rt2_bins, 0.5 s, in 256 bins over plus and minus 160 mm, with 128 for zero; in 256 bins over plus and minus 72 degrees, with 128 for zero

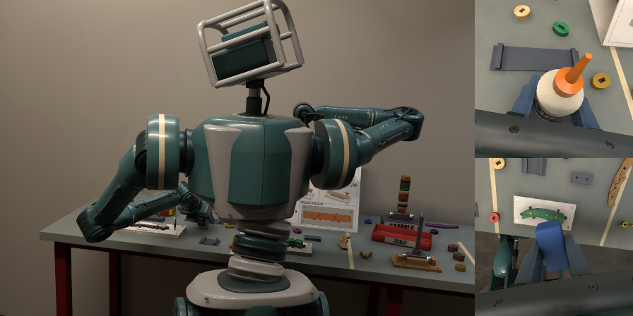R 292 -210 1027, 1 0 -100, 1 -100 0, 30. L 497 47 829, 64 -42 -64, -54 -84 1, 40. Base. Camera -1063 243 1388, 96 -18 -21, -18 -98 5

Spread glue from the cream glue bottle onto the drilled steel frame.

0 128 128 128 128 128 128 206 122 150 171 162 114 97 169 128 128 128
